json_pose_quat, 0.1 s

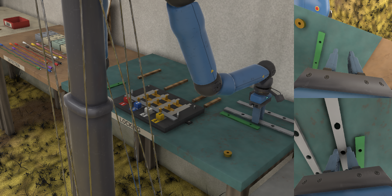R 536 -277 16, 0 0 -100, -100 -4 0, 24. L 222 521 90, -1 0 -100, -14 99 0, 31. Base. Camera -710 -920 769, 61 65 -44, 73 -68 0
{"right": {"position": [0.536, -0.277, 0.016], "rotation": [0.002, 0.721, -0.693, -0.001], "gripper": 0.024}, "left": {"position": [0.222, 0.521, 0.090], "rotation": [0.003, 0.071, -0.997, 0.001], "gripper": 0.031}, "base": [0.000, 0.000, 0.000]}

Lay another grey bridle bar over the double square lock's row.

{"right": {"position": [0.535, -0.276, 0.043], "rotation": [0.001, 0.721, -0.693, 0.000], "gripper": 0.000}}
